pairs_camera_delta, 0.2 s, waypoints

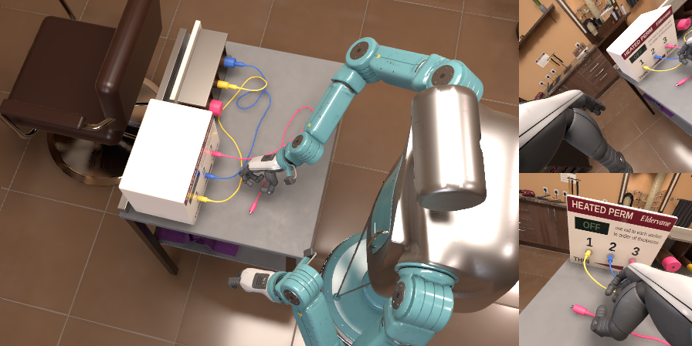R -9 46 1710, -17 74 65, -88 -41 24, 12, tips 17 28 106, 18 66 108, 6 43 74. L 0 268 1429, 6 38 92, 97 20 -14, 96, tips 15 12 123, 21 -106 124, 4 -106 125. Base. Camera 1655, -4 -37 -93

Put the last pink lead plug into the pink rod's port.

R: position x=-1 y=+15 z=+12 rotation rx=+2.0 ry=-2.8 rz=-3.5 thumb thumb_x=+0 thumb_y=+0 thumb_z=+0 index index_x=+0 index_y=+0 index_z=+0 middle middle_x=+0 middle_y=+0 middle_z=-1 | L: position x=+0 y=+0 z=+0 | base forward=+0 left=+0 turn_left=+0.0
